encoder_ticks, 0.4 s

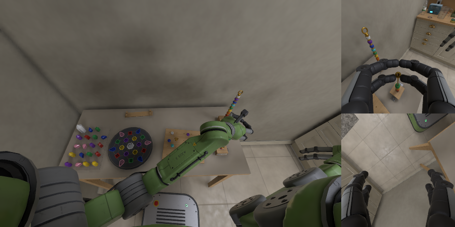R joints 63 5 80 23 128 137 6, 300 -634 219, 0 0 -100, 51 86 0, 126, tips 18 -74 147, 18 74 147, -18 74 147, -18 -74 147. L joints -55 -21 73 65 17 -69 111, 430 -289 300, 51 -67 -53, -80 -60 0, 0, tips 18 8 131, 18 -5 131, -18 -12 131, -18 12 131. Torso joints 775. Base. Camera 105 1 812, 58 4 -81, 6 -100 0
2767,2101,2960,2309,3503,3611,2111,126,18,-74,147,18,74,147,-18,74,147,-18,-74,147,1421,1813,2876,2784,2237,1264,3314,0,18,8,131,18,-5,131,-18,-12,131,-18,12,131,775,0,0,2048

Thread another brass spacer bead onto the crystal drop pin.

2767,2101,2960,2309,3503,3612,2111,126,18,-74,147,18,74,147,-18,74,147,-18,-74,147,1422,1805,2826,2777,2211,1341,3292,0,18,7,130,18,-4,130,-18,-8,130,-18,8,130,775,0,0,2048
